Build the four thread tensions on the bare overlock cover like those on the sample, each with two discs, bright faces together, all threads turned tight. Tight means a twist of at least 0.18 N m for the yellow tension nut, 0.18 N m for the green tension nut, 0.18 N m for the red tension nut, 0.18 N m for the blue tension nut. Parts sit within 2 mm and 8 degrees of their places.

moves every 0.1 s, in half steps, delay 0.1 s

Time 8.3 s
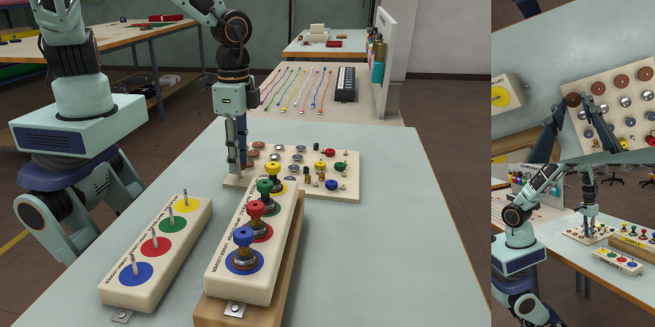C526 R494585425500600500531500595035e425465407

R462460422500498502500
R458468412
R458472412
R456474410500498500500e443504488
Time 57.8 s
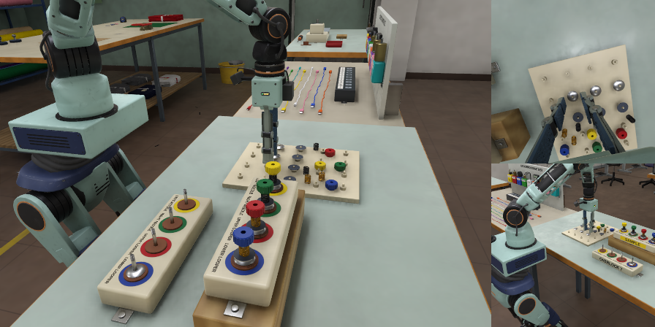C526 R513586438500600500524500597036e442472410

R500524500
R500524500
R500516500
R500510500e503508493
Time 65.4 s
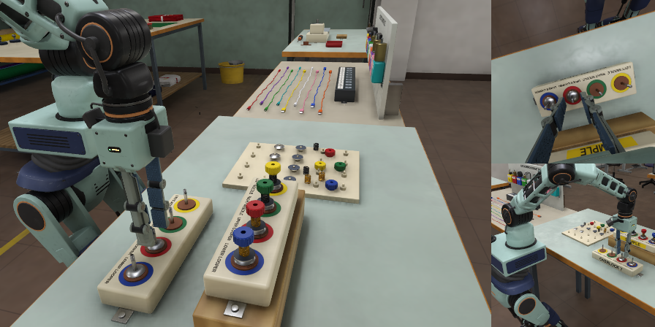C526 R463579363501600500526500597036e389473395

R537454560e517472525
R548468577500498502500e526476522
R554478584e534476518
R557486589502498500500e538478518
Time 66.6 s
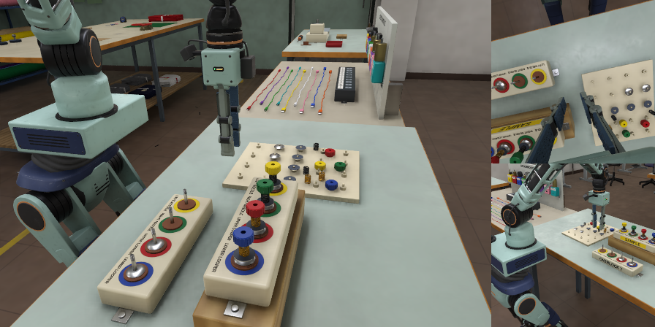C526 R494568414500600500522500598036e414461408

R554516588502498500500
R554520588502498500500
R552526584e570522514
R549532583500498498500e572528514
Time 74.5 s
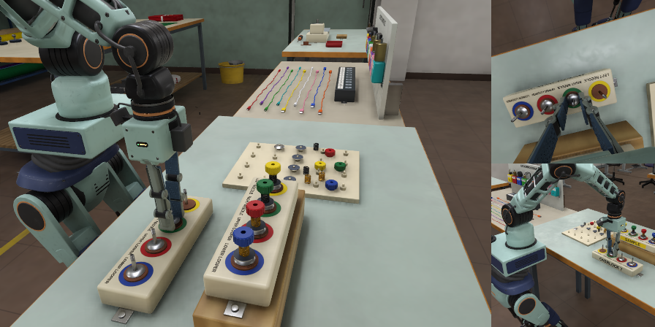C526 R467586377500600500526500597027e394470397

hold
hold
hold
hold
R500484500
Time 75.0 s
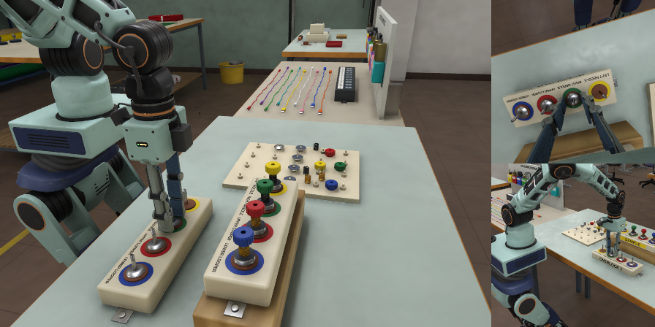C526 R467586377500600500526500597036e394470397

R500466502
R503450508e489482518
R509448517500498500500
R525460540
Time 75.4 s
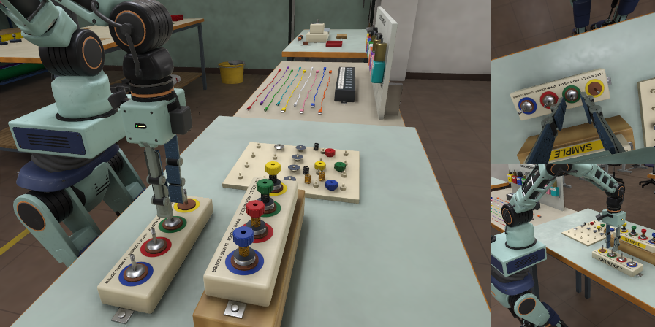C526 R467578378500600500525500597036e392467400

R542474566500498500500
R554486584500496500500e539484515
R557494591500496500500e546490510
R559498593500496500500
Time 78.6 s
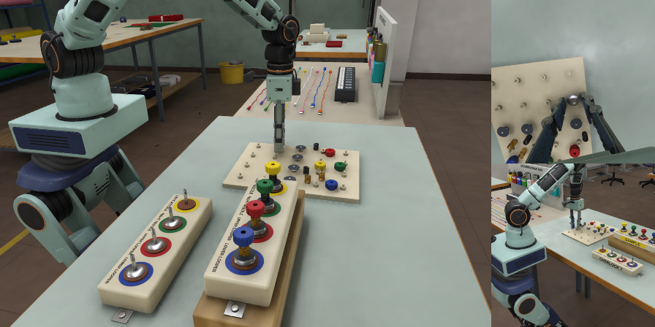C526 R521592466500600500513500599036e459477423

R502500500500498500487
hold
hold
hold
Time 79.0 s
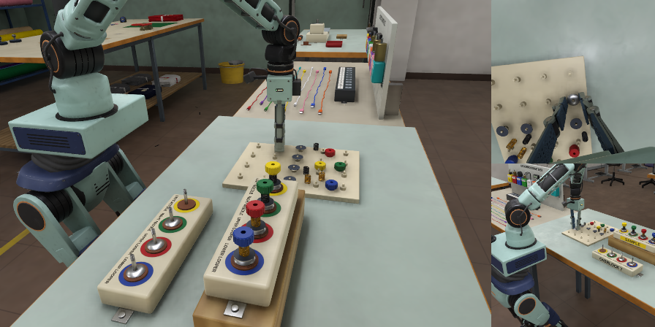C526 R521592466500600500512500599027e459477423

hold
hold
R500486500e493496495
R498470498e485488495
R489460484500502500500e472478491
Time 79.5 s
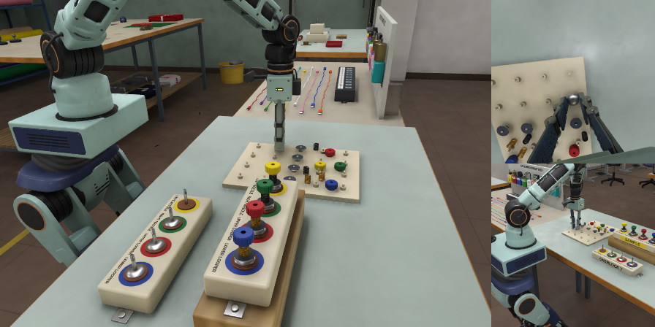C526 R521592466500600500512500599027e459477422

R476456468e458470483
R462460446500504500500e441466474
R451466430500504500500e430464470
R446472422500504502500e426468471
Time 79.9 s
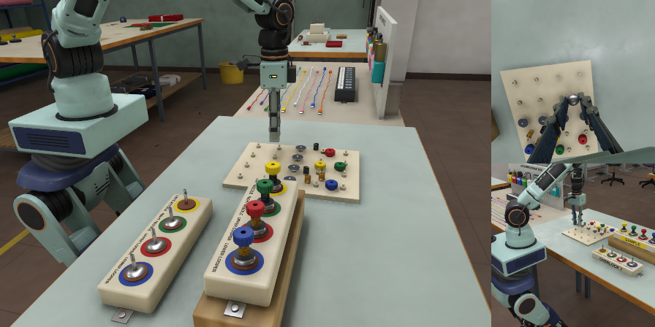C526 R517582459501600500514500599027e449470419

R443476417500504502500e424472473
R443480417500504502500e423474477
R443482417500504502500e425478481
R443484419498504502500e428482484
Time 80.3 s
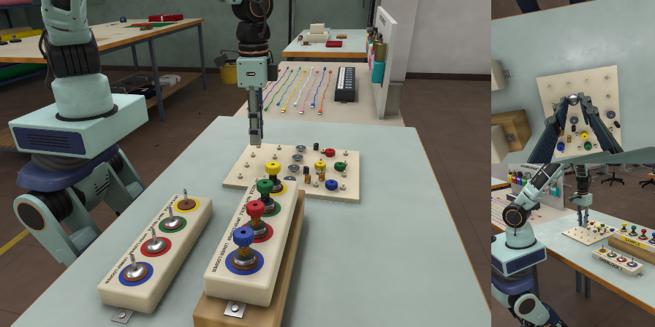C526 R504577441501600500517499599027e432463413

R443486417498504500500e429484488
R443488417500506500500e431488490
R443492417e435492489
R443494417498504502500e439496490
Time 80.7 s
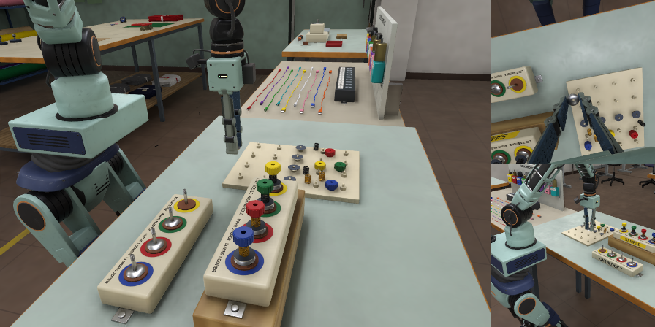C526 R493574425501600500520500598027e415460410

R443496417498504502500
R440498415498504502500
R445504418500504500500
R453512431500504500500e459510489
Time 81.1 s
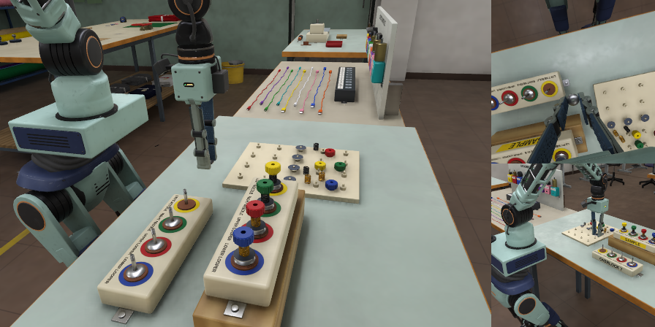C526 R479572404500600500523499597027e402459408

R462518448498504500500e473514486
R479522471
R494522489
R500514498
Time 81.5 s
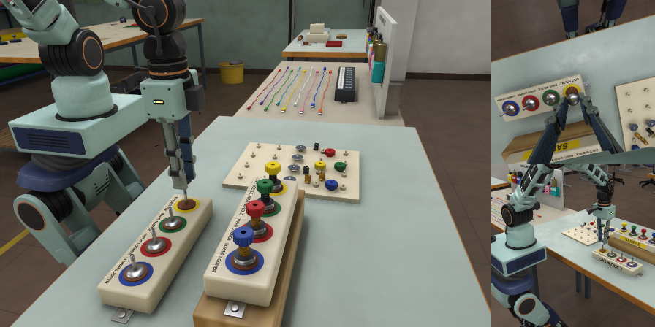C526 R471576392501600500525500597027e395462406

hold
hold
hold
hold
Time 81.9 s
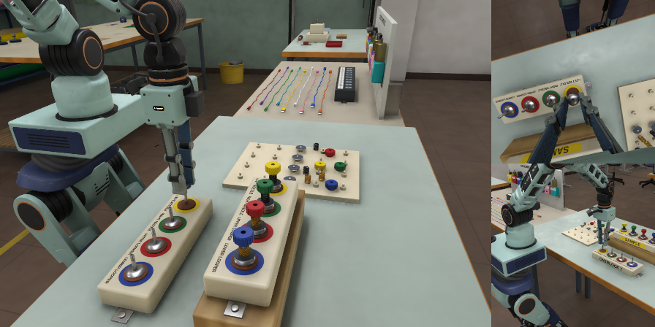C526 R470578392500600500525500597027e396462405

R500504500
R500506500
R500506502
R502506502
R502508500
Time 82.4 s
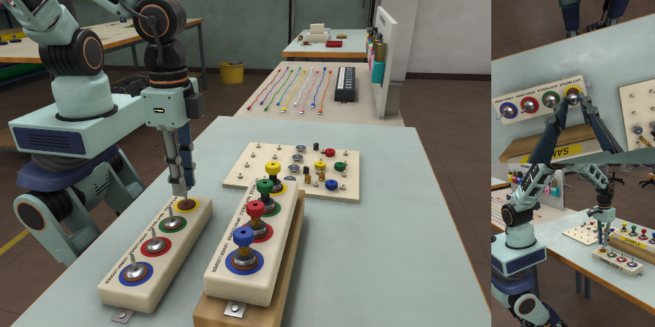C526 R470579392500600500525500597027e396463405

R500506500
R500506500
R500506500
R500506500
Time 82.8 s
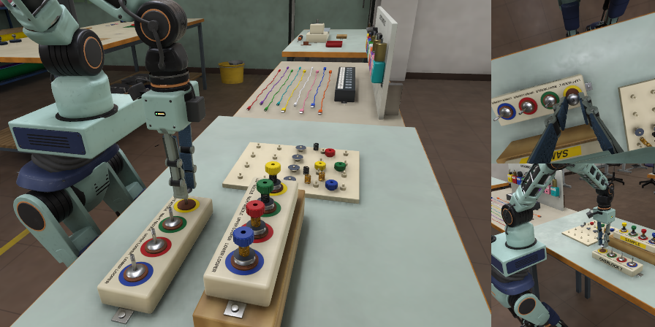C526 R471580392500600500525500597027e397463404

R498506500
R500508500
R500508500
R500500500
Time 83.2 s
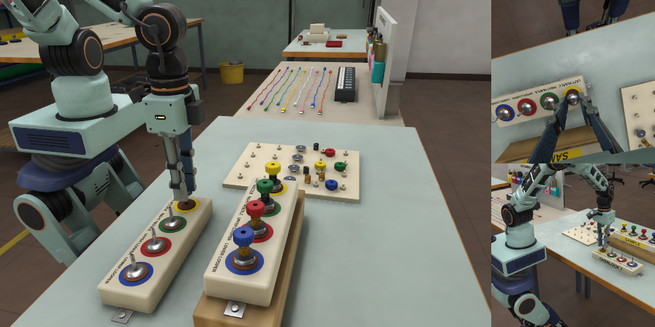C526 R471581392500600500525500597027e397464403

hold
hold
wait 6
R500502498
R498502498
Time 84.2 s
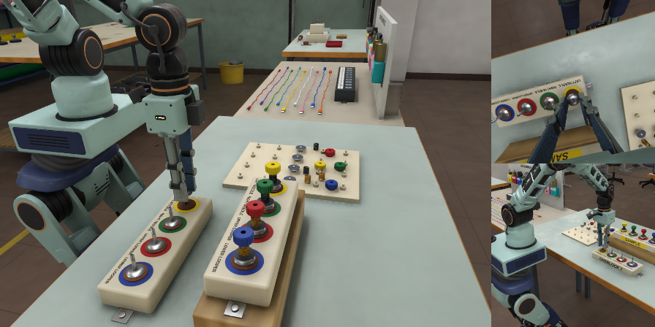C526 R471582392500600500525500597027e397464404

hold
R500502500
R500506500
R500510500
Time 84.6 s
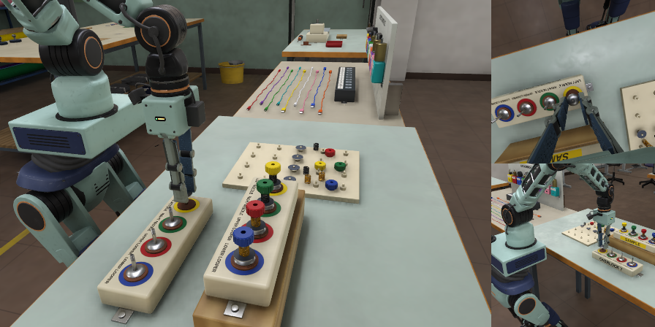C526 R471582392501600500525500597027e397464403

R500510500
R500510500
R500510502
R500510500
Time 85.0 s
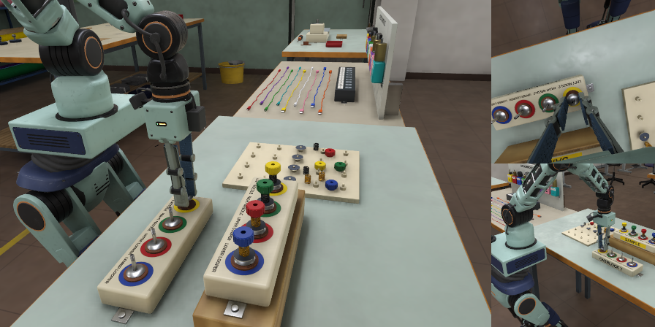C526 R471584392500600500525500597027e398465402

R500508500
R500506500
hold
hold
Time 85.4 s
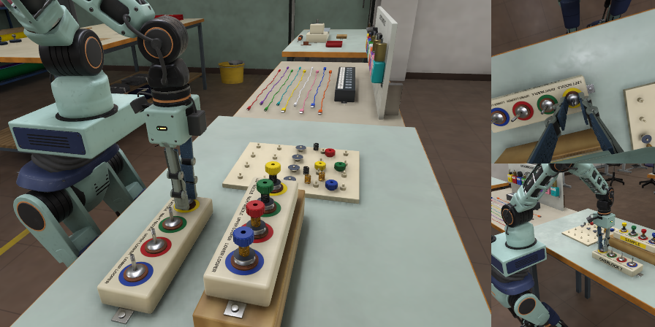C526 R471586392500600500525500597027e399465402

hold
R500500500500500500510
R500500500500500500509
hold
hold
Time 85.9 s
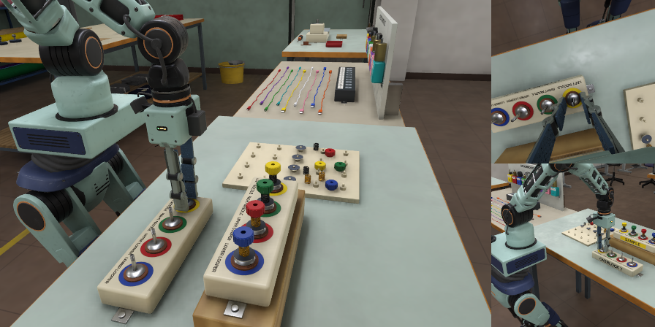C526 R471586392500600500525500597036e399465402

hold
hold
R500484500
R500466500
R505446503
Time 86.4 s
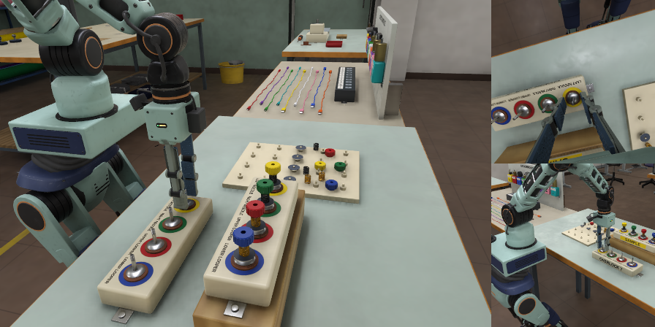C526 R471584392500600500525500597036e398465402

R514434508e490482522
R543440523
R569456536500502502500
R589468545
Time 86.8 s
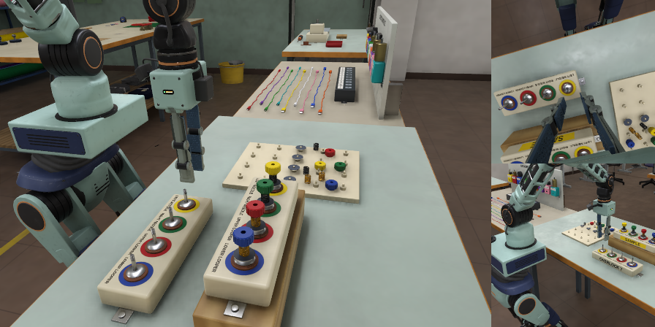C526 R477571396501600500526500597036e398461407

R594480548502502500500
R594492550e576520491
R594502548500502500500e579526490
R596512550e586530495
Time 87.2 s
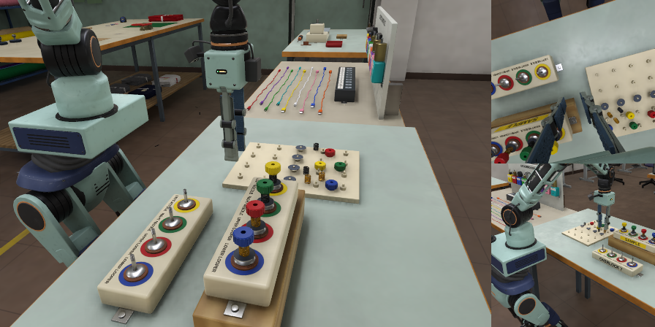C526 R497567406500600500527500596036e414463406

R592522549500502498500e585534499
R585536544e582540502
R578550541500502498500e580546502
R558560528500502498500
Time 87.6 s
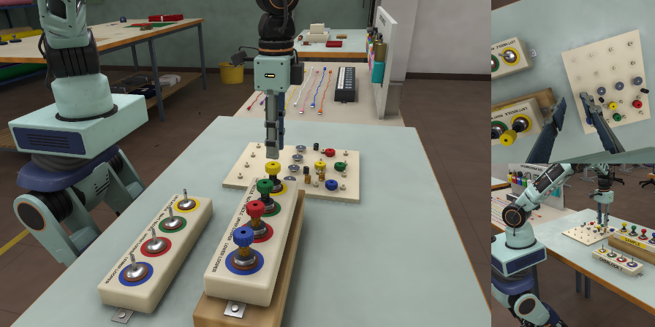C526 R515572416499600500528500596036e433471406

R533562516500502498500
R513548506
R504532501
R500516500
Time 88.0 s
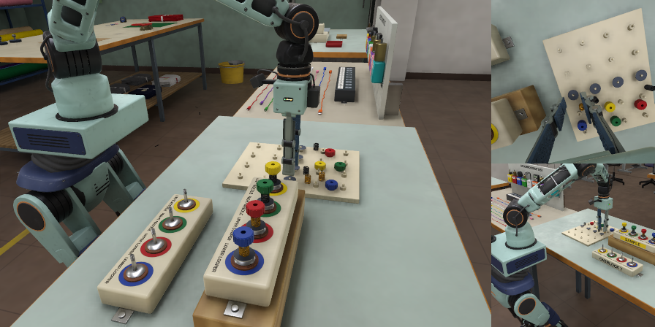C526 R524585420499600500529500596036e445479406

hold
hold
hold
R500508500
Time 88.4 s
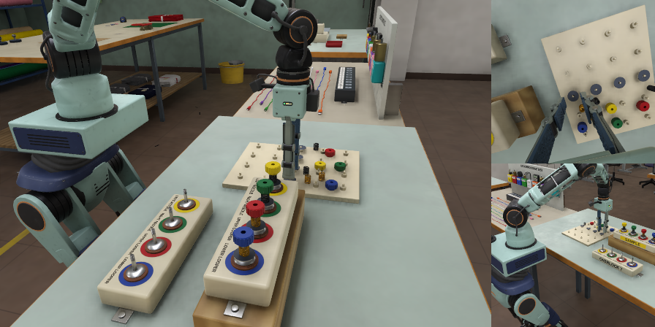C526 R524586420500600500529500596036e445479406

R498516500
R498520500
R500520500
R500516500
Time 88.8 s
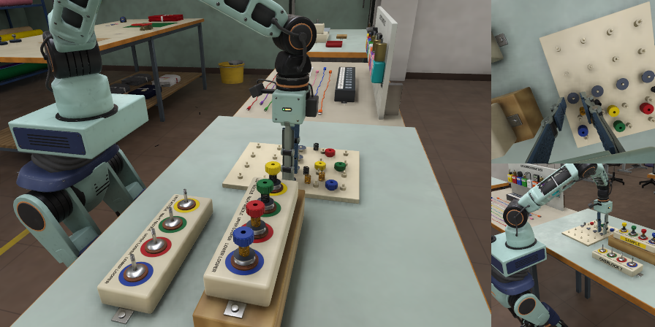C526 R524590420500600500529500596036e446480405

R500510500
R500504500
hold
R500500500500500500487
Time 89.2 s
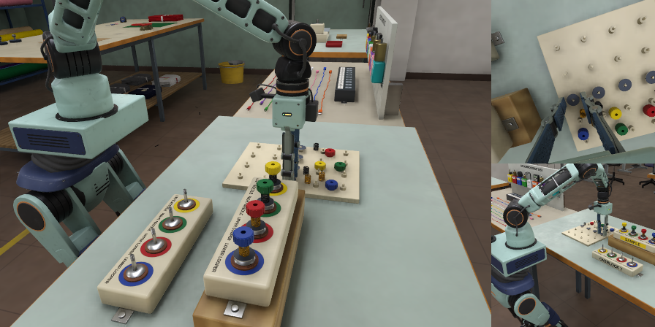C526 R524592420500600500529500596036e447481405

hold
hold
hold
hold
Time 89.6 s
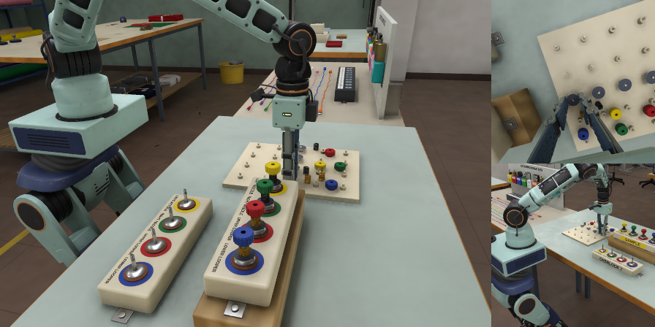C526 R524592420500600500529500596027e447481405

hold
R500484500e493498495
R500466500
R497440496
R493420493
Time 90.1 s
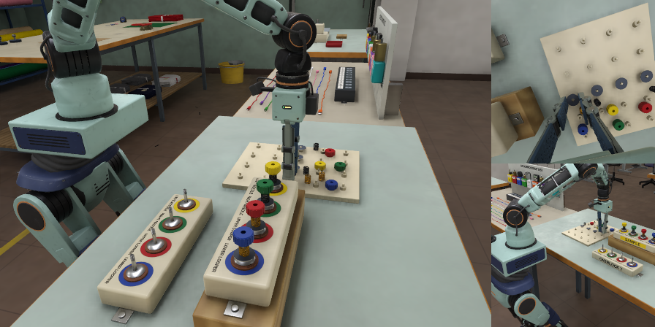C526 R524586420500600500529500596027e445480405

R482408481
R472408468500498500500e450462503
R462420456e442468496
R449430444e438470497
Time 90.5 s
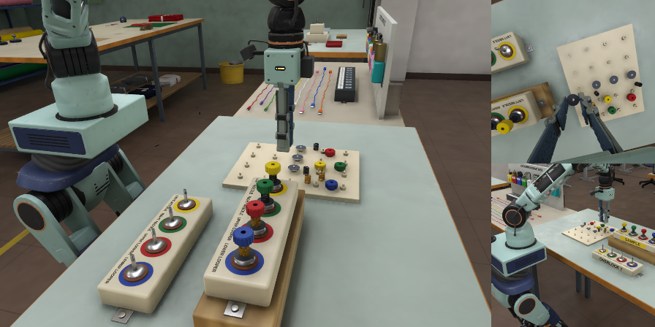C526 R519567415501600500529500596027e436471407

R440446436e436474495
R437462430500498502500e436480493
R434476426e439486490
R431486423e439492490
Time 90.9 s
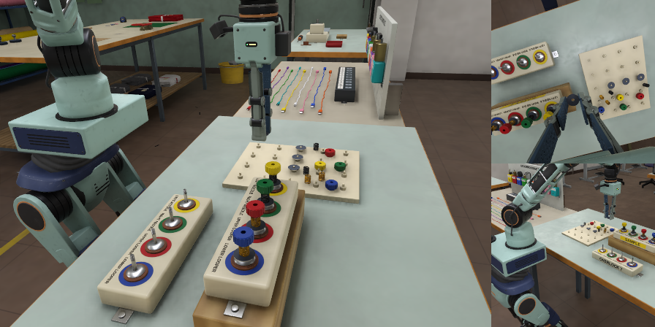C526 R506556400501600500528500596027e422465406

R431496423e443496490
R431504423500498500500e447500489
R431510423e449504487
R429516421e451508484
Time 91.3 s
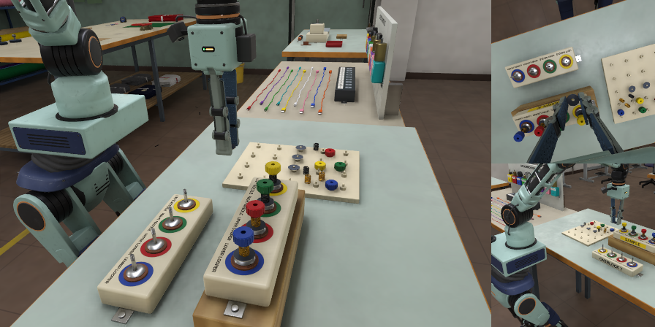C526 R493555386501600500527499596027e409464404

R432520425e456512483
R434526424498498502500e461516485
R434532424e462520482
R436534428e464522480
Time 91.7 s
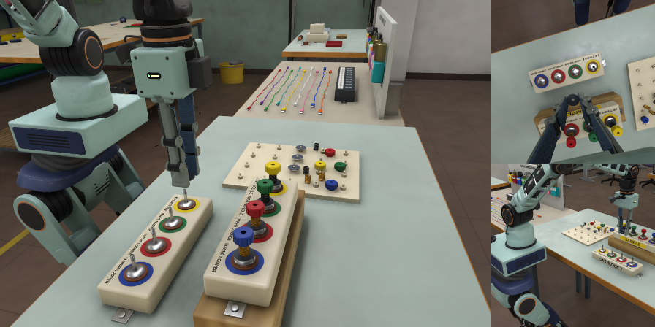C526 R476561366500600501526499597027e398467400

R437538430e466526480
R440544436
R452546448500498500500
R464546460
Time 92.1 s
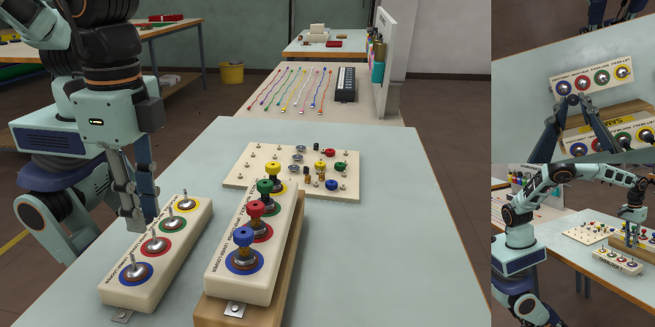C526 R462569351500600501526499597027e391473395

R482538477498500500500
R495526493
R500514500
hold
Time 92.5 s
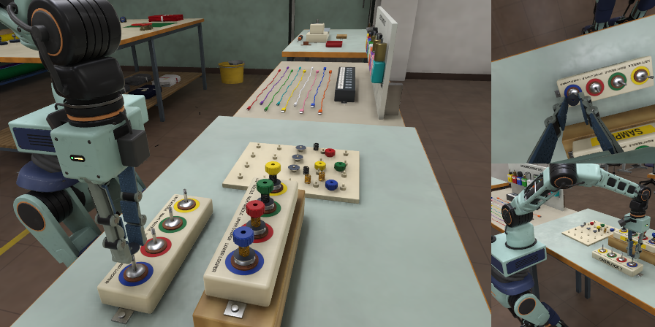C526 R459577347500600500525500597027e389477392

hold
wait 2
R500504500
R500506500
R502508502
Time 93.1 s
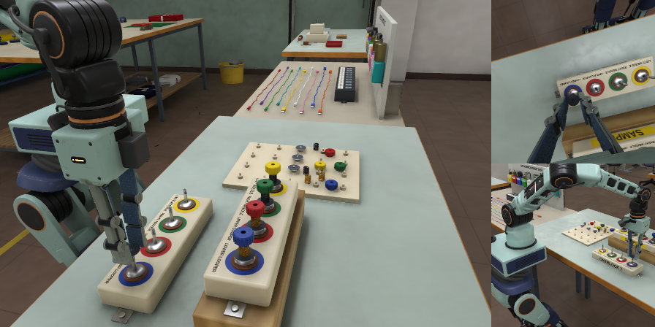C526 R459577347500600500525500597027e389477392

R502508502
R500506500
R500506500
R500506500
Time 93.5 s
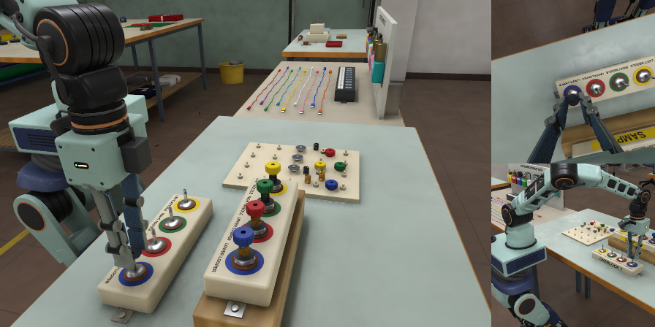C526 R459579347500600500525500597027e389478392

R500508500
R500508500
R500506500
R500506498
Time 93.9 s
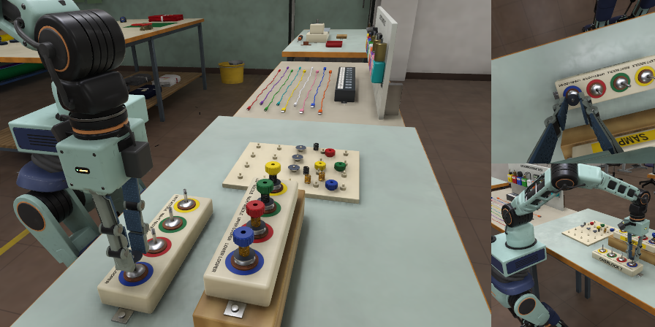C526 R459581347500600500525500597027e389478391

R498508498e495508495
R500500500
hold
hold
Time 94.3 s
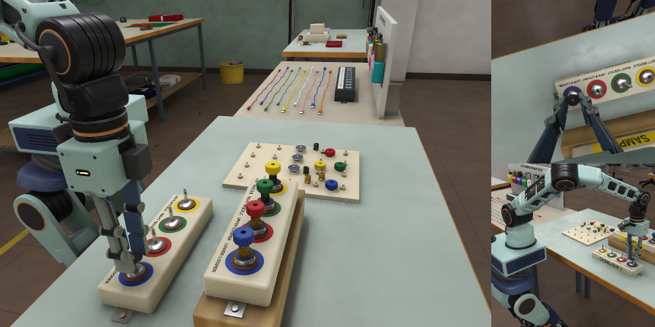C526 R459581347500600500525500597027e389479391

hold
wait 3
R498500498
R498502498
hold
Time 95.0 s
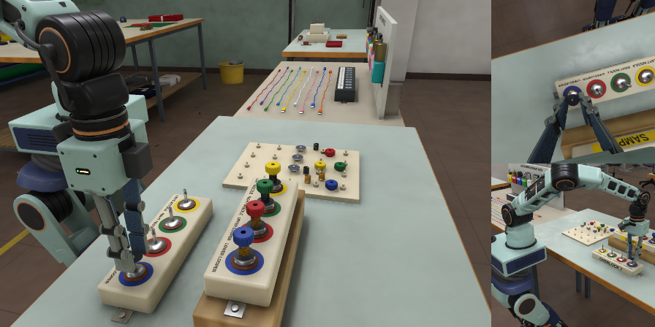C526 R459581347500600500525500597027e389479391

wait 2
R500504500
R500506500
R500510500
R500514500
R500516500
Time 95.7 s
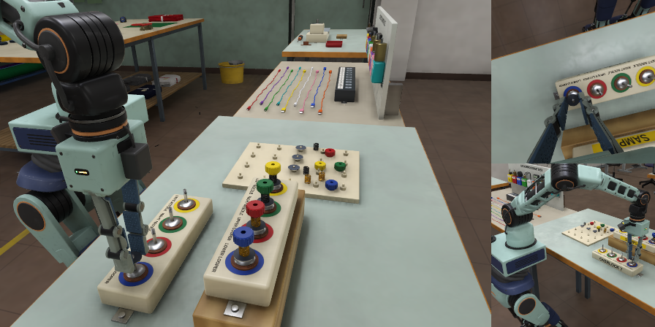C526 R459581347500600500525500597027e389479391

R500514500
R500512500
R500510500
R500508500
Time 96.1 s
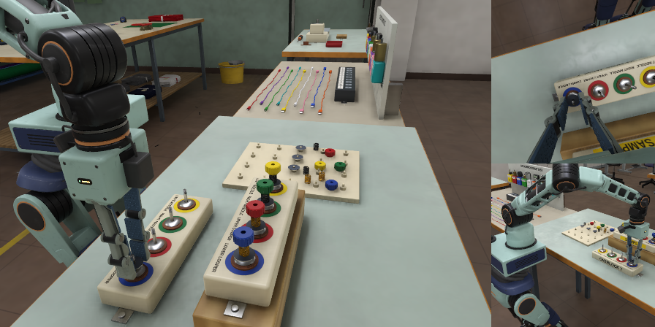C526 R459584347500600500525500597027e389480390

hold
hold
hold
R500500500500500500510
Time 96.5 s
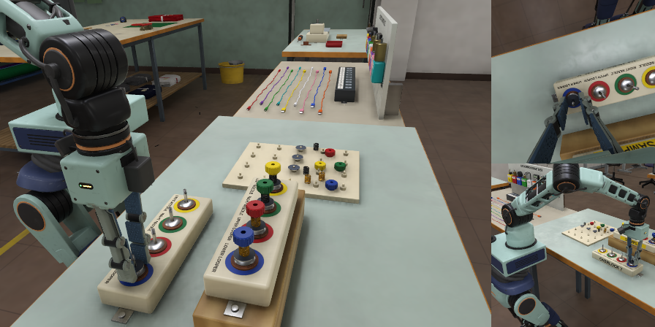C526 R459585347500600500525500597027e389481390

R500500500500500500509
hold
hold
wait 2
R500484500
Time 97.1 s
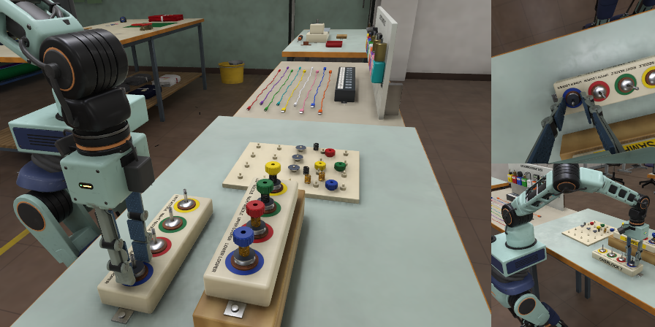C526 R459585347500600500525500597036e389481390

R500464500
R503440504
R508422511
R526416532
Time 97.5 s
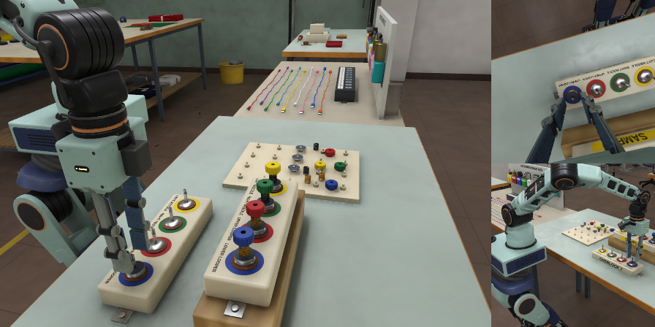C526 R459578348500600500525500597036e389477392

R542426551
R553440568e521468529
R558454575e525474524
R563468578e532476521
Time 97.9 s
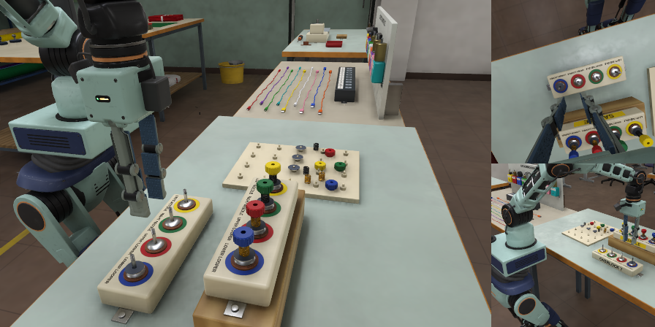C526 R467561358500600500525500597036e393468400

R567476579e538480520
R567482581502498500500e540484517
R566490584e541488515
R566496584e545490514
